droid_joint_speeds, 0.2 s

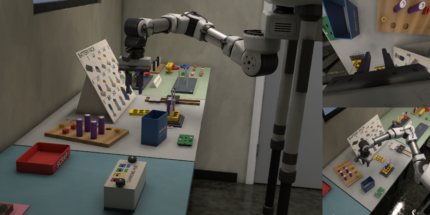R joints 45 105 -84 111 -73 90 -27, 680 99 152, -1 1 -100, 100 7 -1, 34. Torso joints 590. Base. Camera 381 1662 548, 12 -95 -28, -99 -14 4

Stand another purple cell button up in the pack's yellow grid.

[-0.73, -0.07, -0.26, -0.73, -0.16, -0.03, -0.15, 0.69, 0.000, 0.000, 0.000, 0.00]
